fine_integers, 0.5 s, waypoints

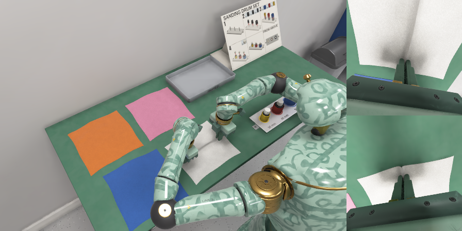R 462 113 14, 0 0 -100, -100 0 0, 3. L 460 309 14, 0 -1 -100, -100 0 0, 3. Base. Camera 27 675 958, 53 -38 -76, -58 -82 0
46197,11330,1352,-22188,22219,34,260,46039,30943,1370,22182,-22148,116,304,0,0,0

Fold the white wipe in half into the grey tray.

46120,11330,2089,-22192,22223,39,502,46111,30958,2100,22166,-22128,85,500,3,-10,-1
